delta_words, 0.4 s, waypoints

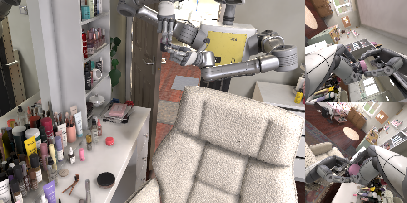R 75 266 1095, -1 100 1, -12 1 -99, 35, tips 14 23 134, 27 72 135, 8 76 136, -11 47 60. L 79 297 1096, -94 -34 6, 8 -6 100, 23, tips 14 -24 134, 16 -78 135, 7 -49 68, -11 -47 60. Camera 921, 3 45 89, 100 -6 0

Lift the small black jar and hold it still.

R up 1 ccw 40 close 15t504545482i496479493m498477491r500500500 L right 1 tipaway 0 close 15t504459484i507544481m500501501r500500500
